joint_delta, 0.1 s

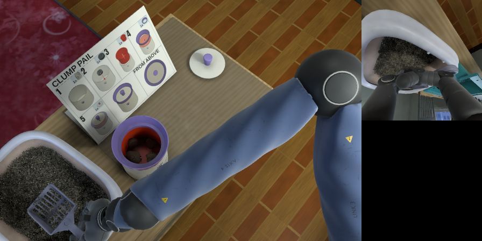R joints 129 22 -120 122 -36 -2 54, 705 115 180, 36 44 -82, -73 68 4, 0, tips 0 -2 164, 15 -27 117, -15 32 178. Torso joints 532. Base. Camera 444 -28 1173, 30 -26 -92, -65 -76 0

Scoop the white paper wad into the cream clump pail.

Rt500505498i500500499m500484495 B500500500
